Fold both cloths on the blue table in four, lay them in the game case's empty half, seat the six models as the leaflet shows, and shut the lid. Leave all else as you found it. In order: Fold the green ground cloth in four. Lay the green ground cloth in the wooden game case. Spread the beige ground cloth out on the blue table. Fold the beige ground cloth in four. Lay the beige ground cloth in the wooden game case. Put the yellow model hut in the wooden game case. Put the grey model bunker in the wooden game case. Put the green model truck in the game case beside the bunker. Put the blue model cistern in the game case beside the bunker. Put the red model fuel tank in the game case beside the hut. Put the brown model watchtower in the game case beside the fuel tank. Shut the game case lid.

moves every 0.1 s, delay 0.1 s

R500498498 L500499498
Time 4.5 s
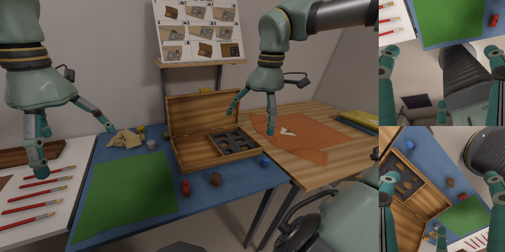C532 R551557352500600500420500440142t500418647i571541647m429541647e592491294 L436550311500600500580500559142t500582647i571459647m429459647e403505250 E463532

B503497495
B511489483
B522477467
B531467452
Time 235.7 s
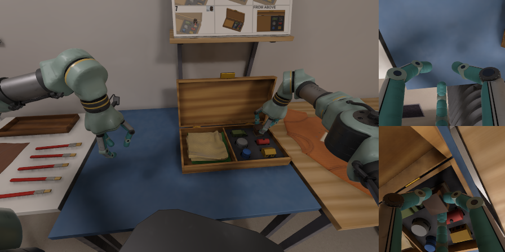C541 R584615380490599514554517418028t500472646i509505645m476514646e585553301 L442590329500600500588500547039t500528646i524486646m476486647e378543302 E515540

R501507497
hold
R501501496500500501500i494499498m512492495
hold
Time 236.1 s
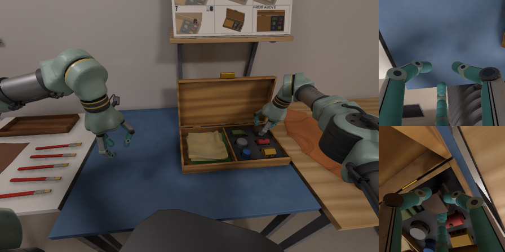C541 R584617380488598514554518418028t500472646i509505645m476514646e584555301 L442590329500600500588500547039t500528646i524486646m476486647e378543301 E515540

R500499496
hold
hold
hold
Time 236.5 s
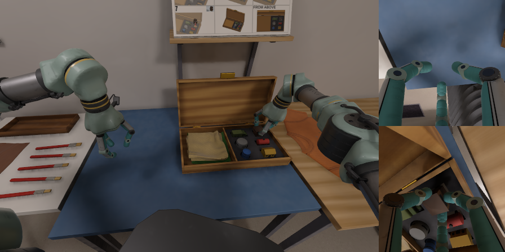C541 R584617380487598513554518418028t500472646i509506646m476515646e583555302 L442590329500600500588500547039t500528646i524486646m476486647e378543301 E515540

hold
Rt500506498i495498497m509494496
Rt500502499i498499499m503498499
Rt500499500i501500500m499500500
Rt500498500i502501500m498501500
Rt500497500i503502500m497501500
Rt500496500i504503500m497502500
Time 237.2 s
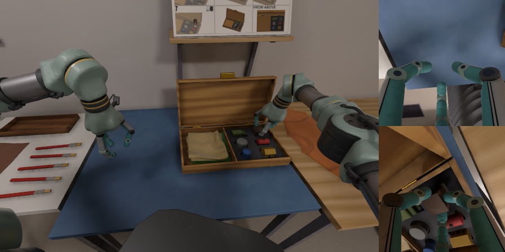C541 R584617380487598513554518418031t500471646i510506646m475516646e583555302 L442590329500600500588500547039t500528646i524486646m476486647e378543302 E515540

Rt500496500
Rt500499500m499500500
Rt500502500i503502500m502499500
Ri511506500m502498500
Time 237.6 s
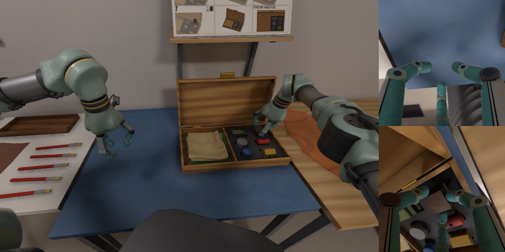C541 R584617380487598513554518418039t500467646i514509646m472517646e583555302 L442590329500600500588500547039t500528646i524486646m476486647e378543302 E515540

Ri512506500m501499500
Rm500499500
hold
Ri504502501
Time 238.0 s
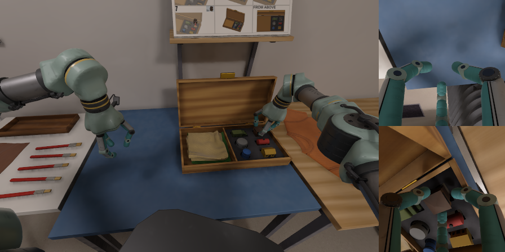C541 R584617380487598513554518418043t500469646i523514646m474516646e583555302 L442590329500600500588500547039t500528646i524486646m476486647e378543302 E515540

hold
Ri504502501
Ri504502501
R500497496
R500493495i505503501
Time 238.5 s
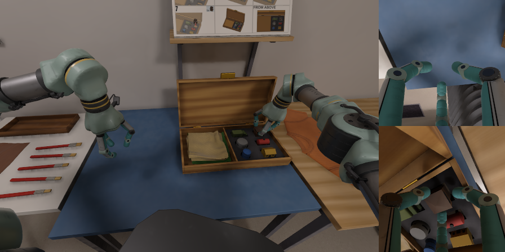C541 R584617380487598513554518418045t500469646i525515646m473516646e583555302 L442590329500600500588500547039t500528646i524486646m476486647e378543302 E515540

R498484493501501500500t500491500i513508501m492504500
R494474489502504501500t500490501i514508501m492505500
R489466484504509502500i507504500
R484463480506515503500i501500499
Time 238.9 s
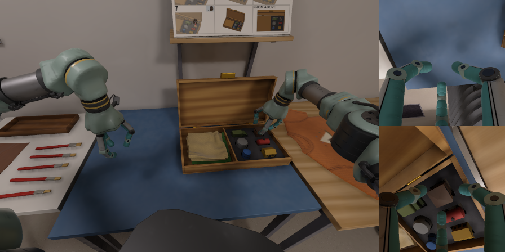C541 R582610378487598516551520416065t500460647i538522647m467520647e592550298 L442590329500600500588500547039t500528646i524486646m476486647e378543301 E515540

R480462477508519504500t500499500i497498500e546485472
R475459474510524506500i498499500m499500500e544490470
R470455470512530509500e541492470
R466449471514536512500e533491474
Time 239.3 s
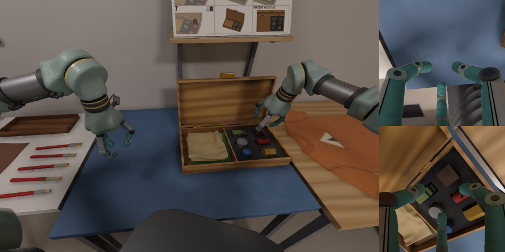C541 R576600373488596526532529410065t500460647i535520647m465520646e603546291 L442590329500600500588500547039t500528646i524486646m476486647e378543302 E515540

R463446479515540515500
R461445492515541518500
R462444508514541520500
R462444522513541523500
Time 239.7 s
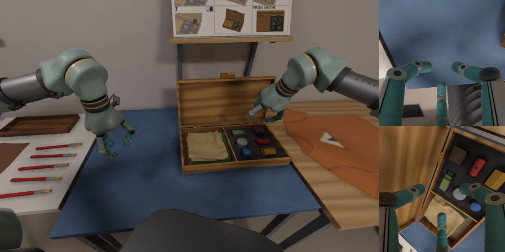C541 R565583368489588546488545412065t500460647i535521647m465520646e612543284 L441590329500600500588500547039t500528646i524486646m476486647e378543302 E515540

R463444532512540524500
R465445536512538525500
R467448535511535525500
R471454530510531524500
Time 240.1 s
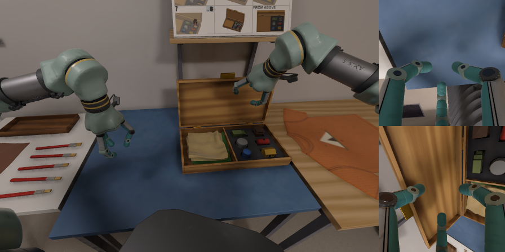C541 R553566379492578562442546433065t500460647i535521647m465520646e604539289 L442590329500600500588500547039t500528646i524486646m476486647e378543302 E515540

R478464523508524519500
R486475515505516514500
R493486508503509508500
hold
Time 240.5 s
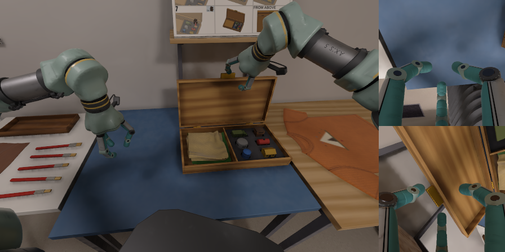C541 R546555386493572570419537455065t500460647i535521647m465520646e595536295 L442590329500600500588500547039t500528646i524486646m476486647e378543302 E515540

hold
R500498499
hold
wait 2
R500500503
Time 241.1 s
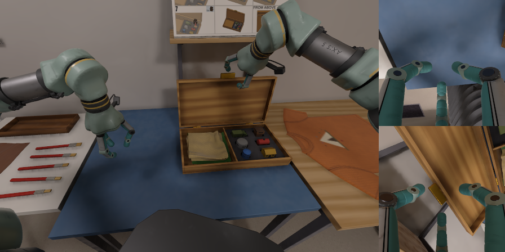C541 R546554387494571570417535457065t500460647i535521647m465520646e593536295 L442590329500600500588500547039t500528646i524486646m476486647e378543302 E515540

R500501508
R499503518
R498505527
R497507534
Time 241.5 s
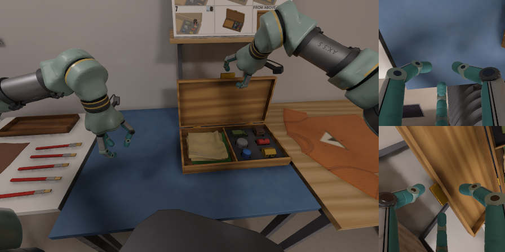C541 R545555391494571570417535457065t500460647i535521647m465520646e589536297 L442590329500600500588500547039t500528646i524486646m476486647e378543302 E515540

R497510536
R498513530
R499516522
R500518512
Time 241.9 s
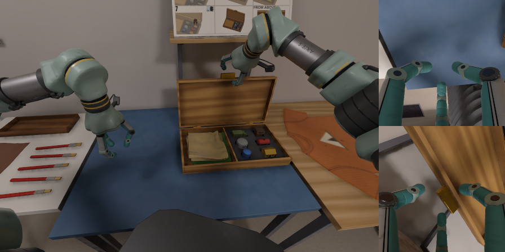C541 R544558402493571570417535457065t500460647i535521647m465520646e580538301 L442590329500600500588500547039t500528646i524486646m476486647e378543302 E515540

R500518503t500504500i496498500m503498500
R501513495500500500500t500504499i496497499m504498499
R502506488499500500500t500503500i497498500m503499500
R502498481496500499500t500503499i496498499m503498499
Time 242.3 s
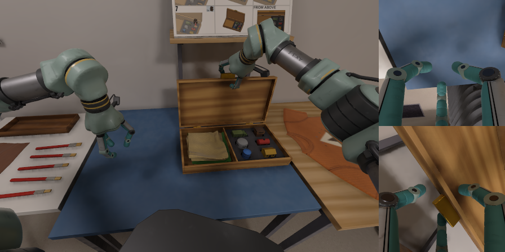C541 R544564404493571570417535457060t500462647i533519647m467519646e579541302 L442590329500600500588500547039t500528646i524486646m476486647e378543302 E515540

R501493474492500499500t500506499i493496499m507496499
R501489468488500499500t500509498i489494497m512494497
R501488464485500499500t500505499i494496498m509497498
R501488461483500498500t500507499i492496498m510496498
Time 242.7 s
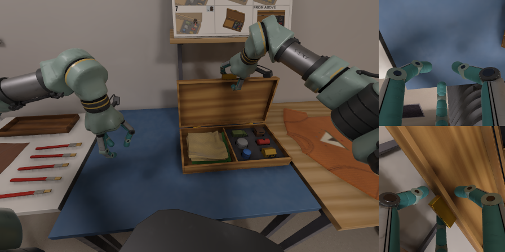C541 R544563397494576565417533455048t500468645i526515645m471515645e582539300 L442590329500600500588500547039t500528646i524486646m476486647e378543302 E515540

R501489459481500498500t500503500i497498500m505498500
R500491457481500498500t500505499i495497499m506497499
R500494456483500499500t500500501i499500500m501500500
R500500453487500499500t500504500i497498500m504498499
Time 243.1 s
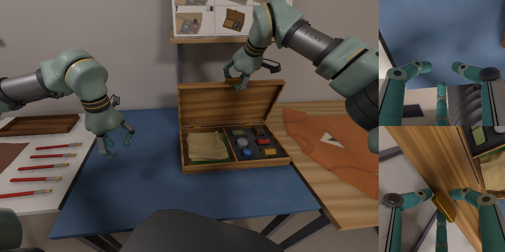C541 R545560385496587550418525449034t500474645i521512644m479512644e583530298 L442590329500600500588500547039t500528646i524486646m476486647e378543302 E515540

R500505452491499499500t500497502i505503503m496503503
R501513450m495503503
R502520449499500500500t500493501i508504502m493505502
R502528449502500501500
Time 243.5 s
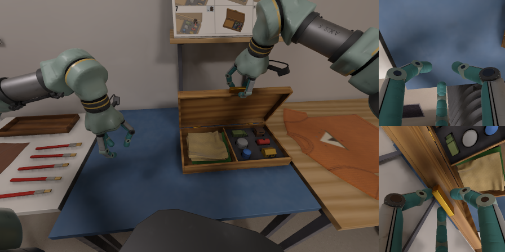C541 R544562368497592539418520446038t500473646i523514646m476513647e593529294 L442590329500600500588500547039t500528646i524486646m476486647e378543302 E515540

R503533450504500501500t500496500i504502500m497502500
R504538452506500501500t500497500m496502500e538535485
R504544456508500501500t500496501i503502500m493504501
R504548462509500501500t500495501m492504502
